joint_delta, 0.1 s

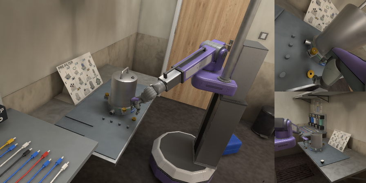R joints -51 69 106 -38 -77 103, 482 353 790, -3 -5 -100, 75 -66 0, 24, tips 15 18 122, 15 76 123, 6 36 87, -8 31 78, -18 32 70. Torso joints 706. Base. Camera 324 1434 1555, 13 -86 -49, -97 -22 14

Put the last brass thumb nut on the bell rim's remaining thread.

R496474516514484612501t500500500i499501500m500500500r500500500l500500500 B500500500
